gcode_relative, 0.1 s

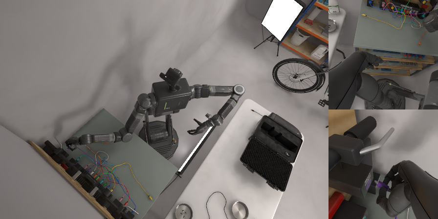R 166 -843 163, 31 -43 -85, -81 -58 0, 0, tips 19 39 105, 18 61 108, 7 45 63, -10 43 56, -22 42 51. L 236 133 258, -63 -41 -66, -71 65 27, 96, tips 15 12 123, 21 -106 124, 4 -106 125, -13 -107 122, -28 -104 102. Base. Camera 755 -456 1720, -43 24 -87, 28 95 13

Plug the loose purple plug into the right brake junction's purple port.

T1 G91 G1 X0.6 Y0.1 Z-0.7 A0.5 B0.1 C1.0 S0.0
